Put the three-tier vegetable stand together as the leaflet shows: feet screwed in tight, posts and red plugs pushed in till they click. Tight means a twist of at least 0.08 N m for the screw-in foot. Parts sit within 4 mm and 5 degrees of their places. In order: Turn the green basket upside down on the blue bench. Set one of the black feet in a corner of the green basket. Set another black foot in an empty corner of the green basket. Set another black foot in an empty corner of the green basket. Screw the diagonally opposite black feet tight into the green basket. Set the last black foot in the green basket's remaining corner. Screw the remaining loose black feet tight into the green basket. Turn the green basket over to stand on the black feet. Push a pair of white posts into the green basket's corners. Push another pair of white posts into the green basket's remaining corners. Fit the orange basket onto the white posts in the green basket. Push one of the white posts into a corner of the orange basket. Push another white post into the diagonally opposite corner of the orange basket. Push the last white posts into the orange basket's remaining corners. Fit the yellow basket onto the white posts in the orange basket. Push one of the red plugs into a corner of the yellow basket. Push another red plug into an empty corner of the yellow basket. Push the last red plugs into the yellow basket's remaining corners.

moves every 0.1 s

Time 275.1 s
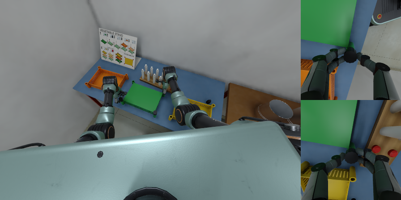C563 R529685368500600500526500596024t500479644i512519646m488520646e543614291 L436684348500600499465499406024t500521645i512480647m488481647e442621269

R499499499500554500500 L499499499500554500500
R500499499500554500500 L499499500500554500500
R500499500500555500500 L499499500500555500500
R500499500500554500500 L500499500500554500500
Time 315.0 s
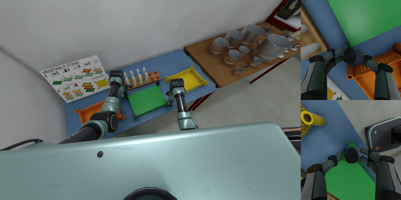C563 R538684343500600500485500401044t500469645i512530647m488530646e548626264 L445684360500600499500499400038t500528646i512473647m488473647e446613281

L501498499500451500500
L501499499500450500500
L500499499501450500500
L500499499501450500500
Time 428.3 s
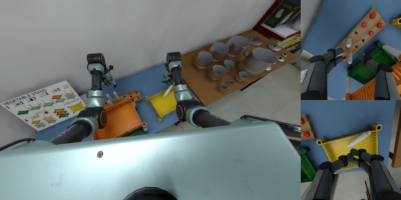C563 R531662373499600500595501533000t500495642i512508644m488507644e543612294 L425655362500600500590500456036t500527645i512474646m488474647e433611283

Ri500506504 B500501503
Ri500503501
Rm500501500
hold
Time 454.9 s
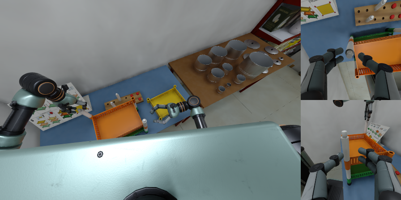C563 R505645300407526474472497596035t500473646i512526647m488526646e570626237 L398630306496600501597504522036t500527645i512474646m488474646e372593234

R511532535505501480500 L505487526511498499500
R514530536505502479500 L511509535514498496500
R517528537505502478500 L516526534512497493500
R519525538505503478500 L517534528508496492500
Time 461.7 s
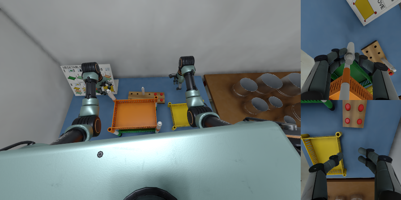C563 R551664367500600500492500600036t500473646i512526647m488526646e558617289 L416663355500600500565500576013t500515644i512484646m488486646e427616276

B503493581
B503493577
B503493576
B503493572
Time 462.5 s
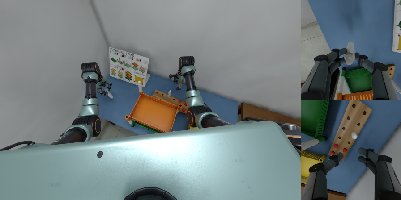C563 R551664367500600500492500600036t500473646i512526647m488526646e558617288 L416664354500600500565500576013t500515644i512484646m488486646e427616276

B501497534
B501498524
B501499514
hold
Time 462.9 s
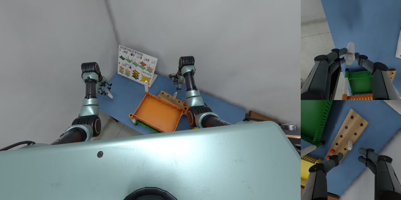C563 R551664367500600500492500600036t500473646i512526647m488526646e558617289 L416663355500600501565500576013t500515644i512484646m488486646e427616276

hold
hold
Lt500474486i500525488m500520491
hold
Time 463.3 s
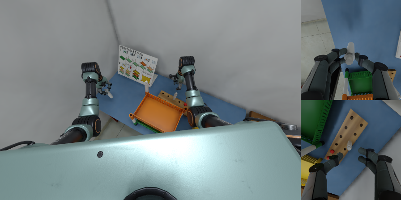C563 R551664367500600500492500600036t500473646i512526647m488526646e558617289 L416663354500600500565500576013t500515644i512484646m488486646e427616276

hold
hold
R503508498
R506517496500501500500
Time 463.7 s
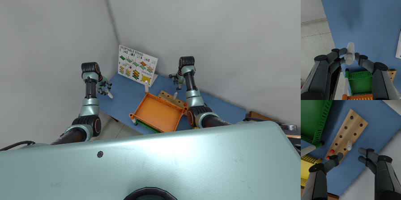C563 R551665367500600500492500600036t500473646i512526647m488526646e558617288 L416663355500600500565500576013t500515644i512484646m488486646e427616276

R509525495500502500500
R510527495
R509524495500502500500
R506516496
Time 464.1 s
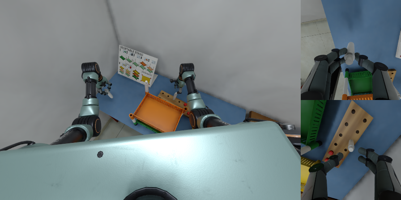C563 R554676366500600499494501600036t500473646i512526647m488526646e561618286 L416663355500600500565500576013t500515644i512484646m488486646e427616276

R503507498
R501502498
hold
R500499499
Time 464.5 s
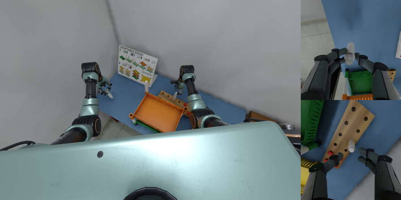C563 R556679365500600500495500600036t500473646i512526647m488526646e561619286 L416663355500600500565500576013t500515644i512484646m488486646e427616276

hold
hold
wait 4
R500506499
R501515500
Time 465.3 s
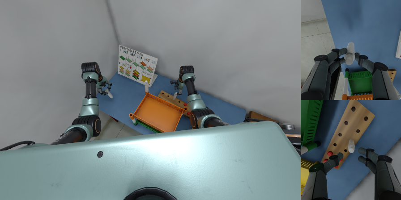C563 R556681365500600500495500600036t500473646i512526647m488526646e561619286 L416663355500600500565500576013t500515644i512484646m488486646e427616276

R501524500501500500500 Li500526487
R500527500t500505500i500495500m500496500
R500525498t500513500i500488500m500489500
R500520498i500488500m500489500
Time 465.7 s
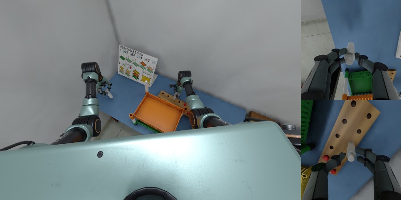C563 R556692366500600500495500600022t500480646i512519647m488520647e560618287 L416663355500600500565500576013t500515644i512484646m488486646e427616276

R500511499t500503499i500497499m500498500
Rt500513495i500490496m500491497
Rt500524488i500482492m500483493
Rt500529484i500477490m500478490
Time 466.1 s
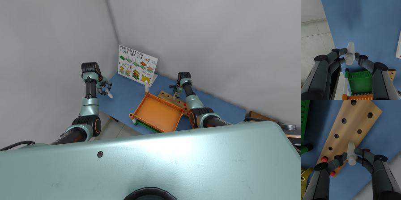C563 R556694366500600500495500600014t500485645i512516646m488516646e560618288 L416663355500600500565500576013t500515644i512484646m488486646e427616276

Ri500477489m500478490
Rt500527485i500476489m500478490
R500497498i500475489m500477490 L501497500
R500489498t500527485 L509492506
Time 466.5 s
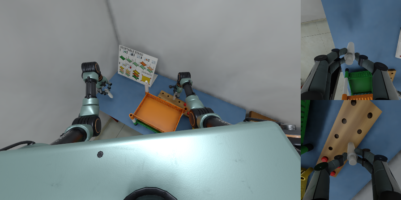C563 R556694365500600500495500600014t500485644i512516646m488516646e560618287 L416663355500600500565500576013t500515644i512484646m488486646e427616276

R501479499500501500500 L518486513500501499500
R501469503500504500500 L527478520500502498500
R500464507500509500500 L533472524500503498500
R498462515500519500500 L537468525500503499500
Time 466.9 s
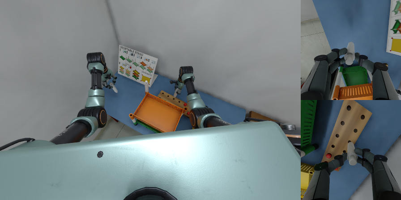C563 R556680368500600501506499600014t500485644i512516646m488516646e561618287 L429653365502600500567499574013t500515644i512484646m488486646e434610285

R497463521499527500500 L536467523500503499500
R497462524499530500500 L535466521500504499500
R497461523500532500500 L536464519500504500500
R497460521500532500500 L536463516500505500500
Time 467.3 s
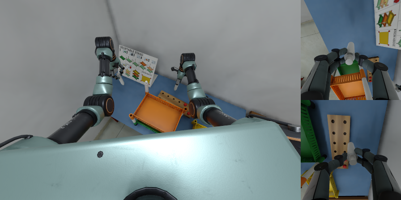C563 R554664378500600500549500587013t500485644i512516646m488516646e559611297 L444639374502600500571499570013t500515644i512484646m488486646e444600295

R497458520500532500500 L537460513501505501500
R497457518500532500500 L536461511501505501500
R497457516500532500500 L533463509501505501500
R497456515501531500500 L525470506501504501500
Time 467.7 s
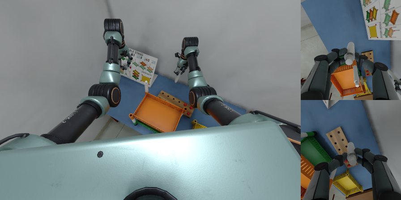C563 R553646387500600500584500554013t500485644i512516646m488516646e558602307 L459622379501600501576499564013t500515644i512484646m488486646e453589302

R497456514500531500500 L517479502500502501500
R497457512500531500500 L508489500500501501500
R497458510500530499500
R497464507500524499500
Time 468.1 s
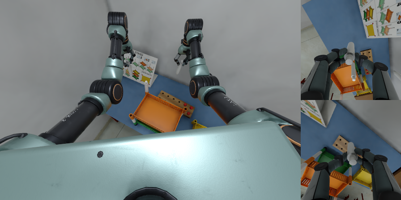C563 R552628392500600500599500512014t500485644i512516646m488516646e556592314 L463619380499600501577500563013t500515644i512484646m488486646e456585303

R498474504500517500500
R500486501500509500500
hold
Rt500526486
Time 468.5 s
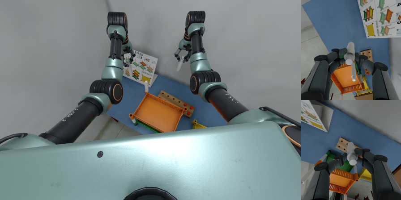C563 R552623393500600500600500500014t500485644i512516646m488516646e556588317 L462619380499600501577500563013t500515644i512484646m488486646e456585303

hold
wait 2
R499499498 L498499497
R498499498 L498499497
hold
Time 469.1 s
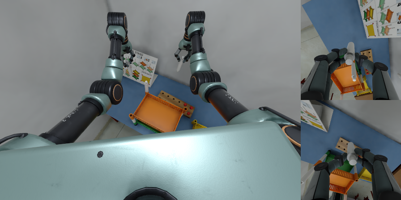C563 R552623393500600500600500500014t500485644i512516646m488516646e556588317 L462619380500600501577500563013t500515644i512484646m488486646e456585303

hold
hold
B497500500
B490501499
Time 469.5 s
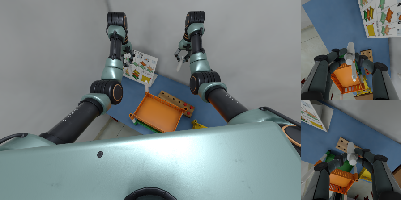C563 R552624393500600500600500500014t500485644i512516646m488516646e556588316 L462619380500600501577500563013t500515644i512484646m488486646e456585303

B478502499
B467503498
B457503497
B449504497
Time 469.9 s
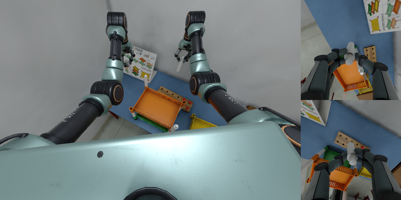C563 R552623392500600500600500500014t500485644i512516646m488516646e556589318 L462619379500600501577500563013t500515644i512484646m488486646e456586304

B441505497
B438505496
Lt500474487i500527486 B435505496
B435506496
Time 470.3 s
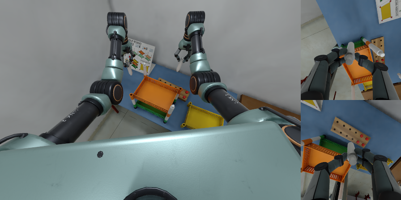C563 R552623393500600500600500500014t500485644i512516646m488516646e556588320 L462619379499600501577500563012t500515644i512484646m488488645e456585307

B438506496
Lm500514494 B442505496
B447504497
B455504497
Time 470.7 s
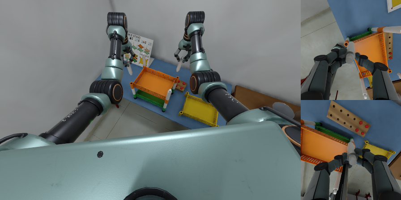C563 R552623394500600500600500500014t500485644i512516646m488516646e556588318 L462619380500600501577500563012t500516644i512483646m488490645e456585305

R500500501 Lt500475487i500527486m500513494 B463503498
B474502498
B487501499
R500501502500501500500 Li500527487m500512495
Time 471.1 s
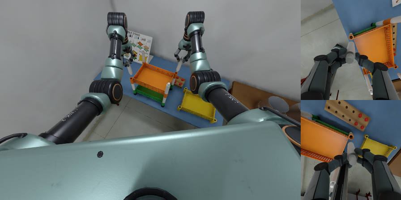C562 R552623395500600500600500500014t500485644i512516646m488516646e556588319 L462618381499600501577500563012t500516644i512483646m488490645e455585306

hold
hold
hold
hold
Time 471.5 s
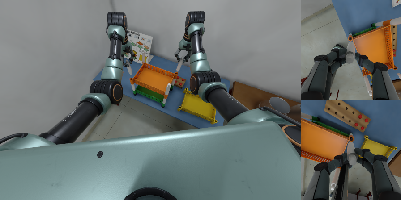C563 R552624393500600500600500500014t500485644i512516646m488516646e556588315 L462619379500600500577500563012t500516644i512483646m488490645e456585302

hold
hold
hold
hold
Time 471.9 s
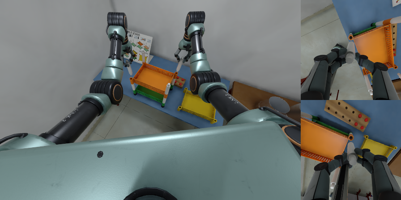C563 R552624394500600500600500500014t500485644i512516646m488516646e556588317 L462619380499600501577500563012t500516644i512483646m488490645e456585304

hold
R500505497 L500508497
R500510496 L500517495
R500508496t500525487m500477489 L500518496
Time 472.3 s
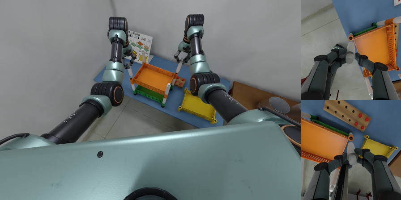C563 R552627393500600500600500500014t500485644i512516646m488516646e556590316 L462624379500600501577500563012t500516644i512483646m488490645e456587302

L499514497m500511496
R499500499 L499509498
L499504498
hold
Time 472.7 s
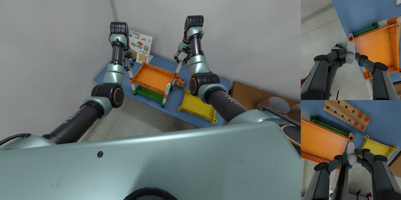C563 R552627393500600500600500500014t500485644i512516646m488516646e556590316 L462628379500600501577500563012t500516644i512483646m488489645e456589301

Lt500476488
hold
Lm500510496
hold
L500499499
R500500503501500499500 L498501503499500501500
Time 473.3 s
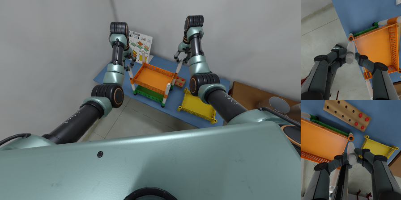C563 R552627393500600500600500500014t500485644i512516646m488516646e556590316 L462628379499600501577500563012t500516644i512483646m488490645e456589301

R499503511501499497500 L495504509497500502500
R499506512501499497500 L493506509496499502500
R499509506 L495509504
R499509500 L498510499
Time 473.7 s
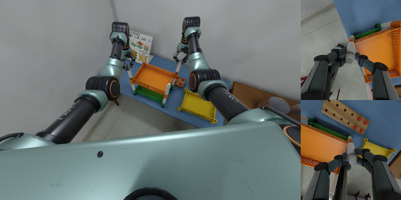C563 R552631397504600501600496500014t500485644i512516646m488516646e555586317 L461631382497600496577505564012t500516644i512483646m488490645e454582305

R499508497 L500509497
R500508496 L500507497
R500508497 L500507497
R499507498 L499508498
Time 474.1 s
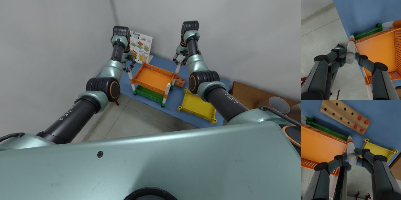C563 R552635397503600501600497500014t500485644i512516646m488516646e555587317 L460635383497600496577505564012t500516644i512483646m488490645e453583305

R499507499 L499508499
R499505499 L499505498
hold
R500499497
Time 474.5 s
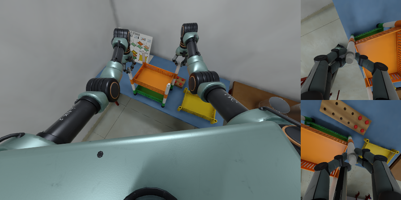C563 R552637397503600501600496500014t500485644i512516646m488516646e555588317 L460638382497600496577505564012t500516644i512483646m488490645e453584305

hold
hold
hold
L500505498
L500510498
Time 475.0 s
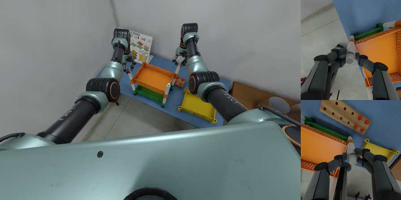C563 R552637397503600501600497500014t500485644i512516646m488516646e555588317 L460638383497600497577504564012t500515644i512483646m488489645e453583305

L499513497
L499516497
R499500501 Lt500475487i500522491m500516492
R499501502 Lt500474486i500523491m500517492
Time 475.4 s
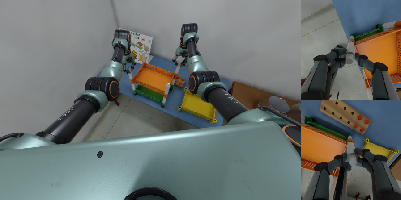C562 R552637398503600502600497500014t500485644i512516646m488516646e554588319 L460639384497600498577504564012t500515644i512483646m488489644e453583307

R499506502 L499507498t500473485i500525490m500518491
R499511501 L499500497
R499512500 L499499498
R499514497
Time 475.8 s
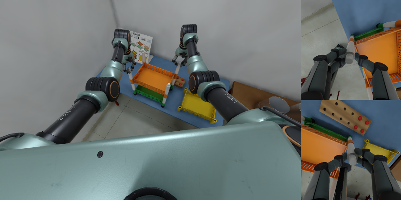C563 R552639398504600502600496500013t500485644i512516646m488515645e555587318 L461638383497600497577504564012t500515644i512482646m488489644e453583306

R500513497t500528485i500476490m500478491 L499499498
R500512497
R500505498
R500498498
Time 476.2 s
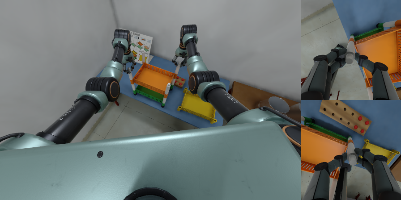C563 R552639399504600502600496500013t500486644i512516646m488516645e555587318 L461638383497600497577504564012t500515644i512483646m488489644e453583306

R500495498 L499497500
R500493498 L499494499
R500492497 L499493497
Rt500527485i500477490m500479491
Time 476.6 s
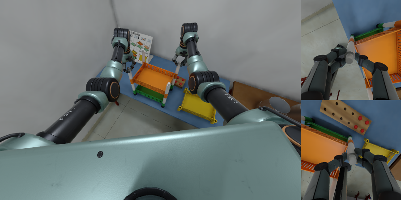C563 R552637397504600501600496500013t500485644i512516646m488515646e554588316 L460637382497600496577505564012t500515644i512483646m488489644e453583304

R500496496
Rt500526486i500478490m500480491 L500497497500500500500
hold
hold
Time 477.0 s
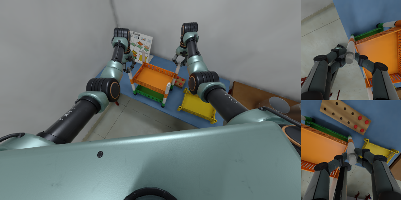C563 R552637397504600501600496500014t500485644i512516646m488515646e555588317 L460637382497600496577505564012t500515644i512483646m488489644e453583305

L499499498
hold
hold
R500500498 L499500497
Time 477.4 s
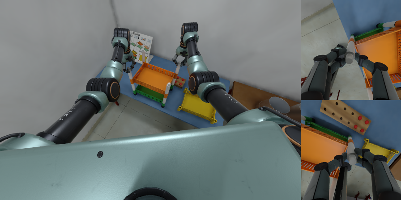C563 R552637397504600501600496500014t500485644i512516646m488515646e555588317 L460637382497600496577505564012t500515644i512483646m488489644e453583305

R500502498 L499502498
R500503498 L499503498
R500503498t500520490i500483493m500485494 L499502498t500479489i500519492m500513494
Rt500507497i500494498m500495498 L499501497t500492497i500507498m500505498
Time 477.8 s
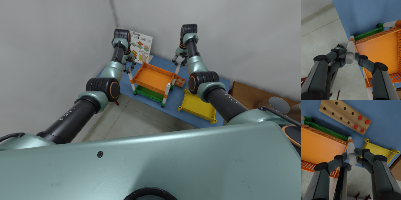C563 R552638397504600501600496500014t500485644i512516646m488515646e554588317 L460638383497600496577505564012t500515644i512482646m488489644e453583305

R500498498t500499500i500501500m500501500 Lt500501500i500499500m500499500
Rt500498500i500502500m500502500 Lt500502500i500498500m500498500
Rt500498500i500503500m500503500 L499500498t500503500i500497500m500497500
Rt500497500i500504500m500504500 Lt500503500i500496500m500496500
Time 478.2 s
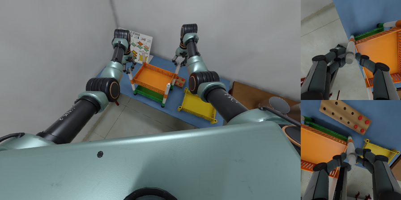C563 R552638397503600501600497500019t500482645i512518646m488518646e554588317 L460638383497600496577505564017t500518644i512480646m488487644e453583305

Rt500492500i500509500m500509500 Lt500509501i500493500m500487501
Rt500491500i500507500m500507500 Lt500507501i500495500m500485502
Rt500494500 Lt500506501m500489502
L500498497m500496501
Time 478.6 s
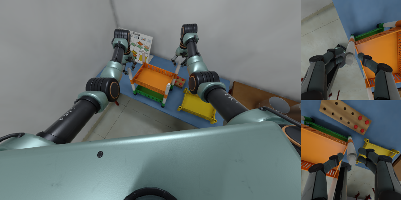C563 R552638397504600501600496500035t500473645i512526647m488525646e555588317 L460639383497600496577505564035t500526645i512474646m488474646e453583305

R499491497t500500501m500501501 L500490497
R499479497i500498500m500500501 L500479497t500499500i500501500m500501500
R499468498t500501500m500499500 L500468498
R500463498t500510497i500491498m500492498 L500463498t500490497i500507498m500507498
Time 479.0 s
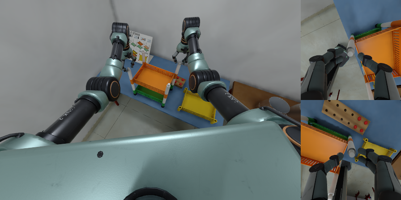C563 R552628397503600501600497500034t500474645i512524646m488525647e555587318 L460629383497600497577505564034t500525645i512475646m488474646e454582305

R500464498t500504500i500497500m500496500 L499465498t500497500i500504500m500504500
R500473498t500508498i500494499m500494499 L499473497t500492498i500506499m500506499
R500483498t500498501i500502501m500501501 L499483498t500503501i500498501m500499501
R499494498 Li500499501m500500501
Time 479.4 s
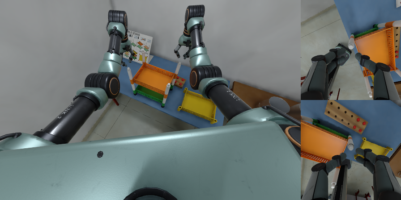C563 R552619397503600501600497500022t500481644i512520646m488520646e555583320 L460619383497600497577504564023t500519644i512480646m488479646e454579307

Rm500502501 L499499498t500504502
Rt500498501i500501500
R500498498
B500498496
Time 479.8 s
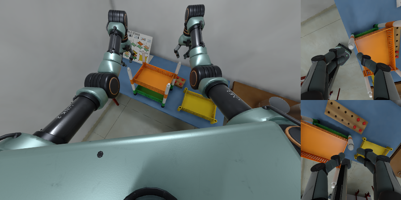C563 R552619397503600501600497500028t500477645i512522646m488522647e554583320 L460619382497600496577505564028t500523646i512478647m488478647e454579307

B500493485
B499487472
B499482460
B498477449
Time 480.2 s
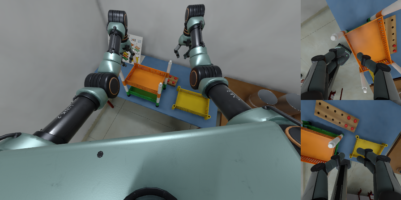C563 R553619397504600501600496500028t500477646i512522646m488522647e553583321 L461619382497600496577504564028t500523646i512478647m488478647e452579306

L505498498 B498472439
B498468432
B498467428
B497466424
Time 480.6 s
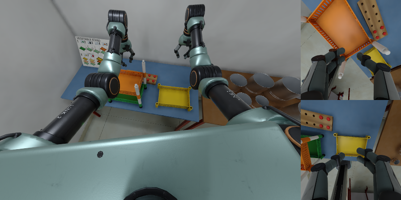C563 R552619397504600501600496500028t500477646i512522646m488522647e555583319 L460619382497600496577505564028t500523646i512478647m488478647e454579306

B496466425
B497467428
B497470433
B498473440
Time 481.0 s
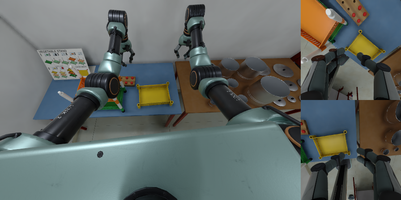C563 R552619397503600501600497500028t500477646i512522646m488522647e550583320 L460619382496600496577505564028t500523646i512478647m488478647e449579305

B498476448
R496498498 B499482459
B499488471
B500493484
